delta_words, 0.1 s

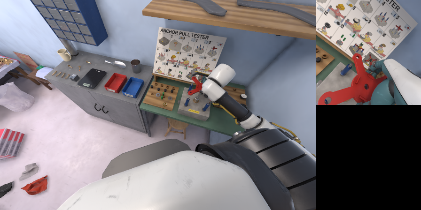R 264 505 429, 0 100 1, 29 -1 96, 67, tips 15 5 124, 24 88 125, 6 87 125, -10 43 56, -22 42 51. Base. Camera 1537, 0 85 52, 100 0 0

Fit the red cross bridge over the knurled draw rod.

R down 14 tipaway 0 close 15t501529497i498484500m501485498r500500500l501499500
